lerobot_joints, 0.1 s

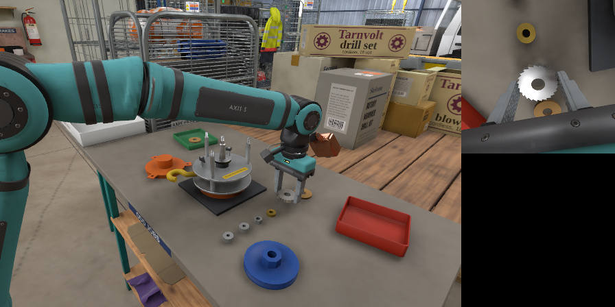R joints 14 16 88 0 76 -13, 795 -176 40, -1 0 -100, 1 100 0, 56. Base. Camera 260 -521 454, 61 66 -43, 74 -67 2
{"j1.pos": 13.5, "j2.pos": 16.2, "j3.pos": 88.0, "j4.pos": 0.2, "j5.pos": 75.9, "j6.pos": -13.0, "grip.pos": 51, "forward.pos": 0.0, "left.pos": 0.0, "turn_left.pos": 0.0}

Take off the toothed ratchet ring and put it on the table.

{"j1.pos": 13.6, "j2.pos": 16.6, "j3.pos": 89.9, "j4.pos": 0.2, "j5.pos": 73.5, "j6.pos": -13.0, "grip.pos": 45, "forward.pos": -0.1, "left.pos": 0.0, "turn_left.pos": 0.0}
